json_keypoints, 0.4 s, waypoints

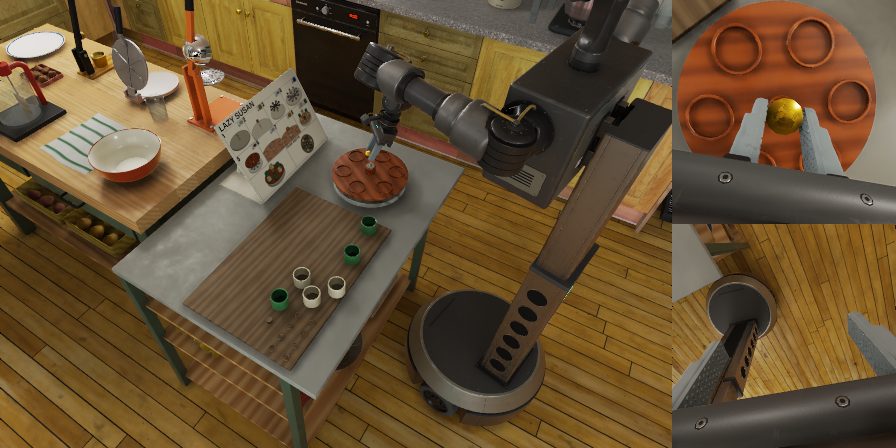R 323 -419 501, 0 0 -100, 0 -100 0, 110. L 542 106 136, 21 28 -94, 80 -60 0, 30. Base. Camera -201 1068 1138, 46 -49 -75, -73 -68 0
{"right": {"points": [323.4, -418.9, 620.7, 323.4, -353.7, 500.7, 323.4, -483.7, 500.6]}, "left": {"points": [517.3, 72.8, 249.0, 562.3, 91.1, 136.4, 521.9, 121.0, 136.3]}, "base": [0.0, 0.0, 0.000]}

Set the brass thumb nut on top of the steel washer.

{"right": {"points": [323.4, -417.4, 619.9, 323.3, -352.3, 499.9, 323.4, -482.3, 499.8]}, "left": {"points": [516.3, 66.0, 231.0, 559.4, 85.5, 118.4, 523.2, 112.4, 118.2]}}
